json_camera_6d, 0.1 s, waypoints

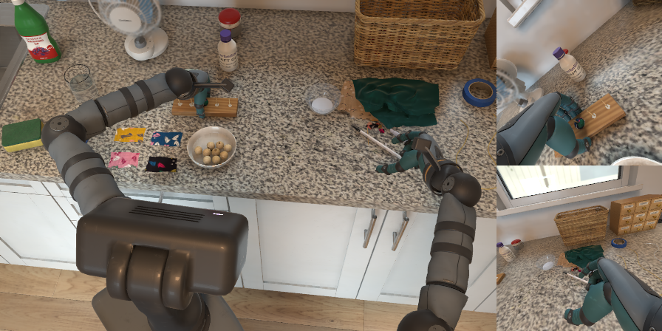R 295 -23 1074, -56 10 82, 52 -73 45, 44, tips 15 6 124, 15 87 126, 6 43 74, -10 41 66, -21 39 60. L -113 -154 1301, 6 55 83, -9 84 -54, 46, tips 15 -17 124, 21 -77 126, 4 -77 125, -13 -77 122, -27 -74 109. Camera 1015, -6 -55 -84
{"right": {"position": [0.295, -0.023, 1.074], "rotation": [-0.645, -0.674, -0.361, 0.516, -0.732, 0.445], "gripper": 0.044, "thumb": [0.015, 0.006, 0.124], "index": [0.015, 0.087, 0.126], "middle": [0.006, 0.043, 0.074], "ring": [-0.010, 0.041, 0.066], "little": [-0.021, 0.039, 0.060]}, "left": {"position": [-0.113, -0.154, 1.301], "rotation": [0.994, 0.043, -0.096, -0.088, 0.836, -0.542], "gripper": 0.046, "thumb": [0.015, -0.017, 0.124], "index": [0.021, -0.077, 0.126], "middle": [0.004, -0.077, 0.125], "ring": [-0.013, -0.077, 0.122], "little": [-0.027, -0.074, 0.109]}}

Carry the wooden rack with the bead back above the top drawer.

{"right": {"position": [0.295, -0.024, 1.074], "rotation": [-0.639, -0.681, -0.357, 0.529, -0.726, 0.439], "gripper": 0.044, "thumb": [0.015, 0.007, 0.124], "index": [0.015, 0.087, 0.126], "middle": [0.006, 0.044, 0.074], "ring": [-0.010, 0.041, 0.065], "little": [-0.022, 0.039, 0.059]}, "left": {"position": [-0.114, -0.155, 1.300], "rotation": [0.995, 0.041, -0.092, -0.085, 0.839, -0.538], "gripper": 0.050, "thumb": [0.015, -0.013, 0.124], "index": [0.021, -0.079, 0.126], "middle": [0.004, -0.079, 0.125], "ring": [-0.013, -0.080, 0.122], "little": [-0.027, -0.077, 0.109]}}
